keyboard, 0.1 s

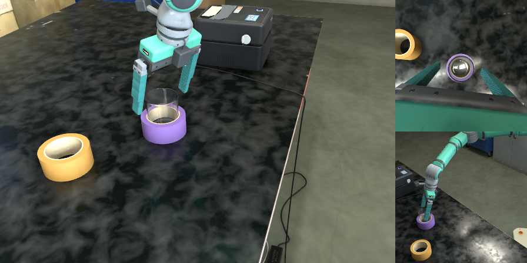R -96 416 734, -23 95 23, 71 1 70, 128. Camera 515, -2 58 82, 100 3 0

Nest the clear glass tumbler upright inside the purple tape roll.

> d3 r21 s4
